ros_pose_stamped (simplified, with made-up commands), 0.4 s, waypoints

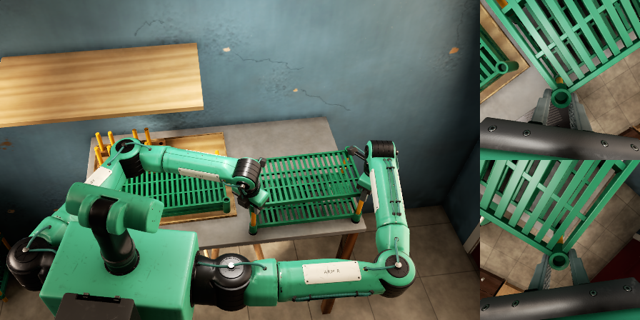R 507 -647 157, 1 0 -100, 85 -53 1, 27. L 419 -279 154, 14 -8 -99, -53 -85 0, 27. Base. Camera -440 -330 1363, 66 7 -75, 10 -99 0
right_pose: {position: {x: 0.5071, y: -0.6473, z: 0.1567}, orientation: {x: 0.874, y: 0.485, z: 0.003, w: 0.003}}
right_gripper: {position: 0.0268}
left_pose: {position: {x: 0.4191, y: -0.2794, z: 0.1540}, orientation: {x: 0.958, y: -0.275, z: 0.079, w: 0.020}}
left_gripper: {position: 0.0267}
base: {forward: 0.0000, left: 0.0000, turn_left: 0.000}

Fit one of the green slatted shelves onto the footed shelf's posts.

right_pose: {position: {x: 0.5060, y: -0.6457, z: 0.1480}, orientation: {x: 0.875, y: 0.484, z: -0.001, w: -0.001}}
right_gripper: {position: 0.0000}
left_pose: {position: {x: 0.4190, y: -0.2796, z: 0.1434}, orientation: {x: 0.958, y: -0.275, z: 0.082, w: 0.012}}
left_gripper: {position: 0.0000}
base: {forward: -0.0001, left: 0.0001, turn_left: -0.001}
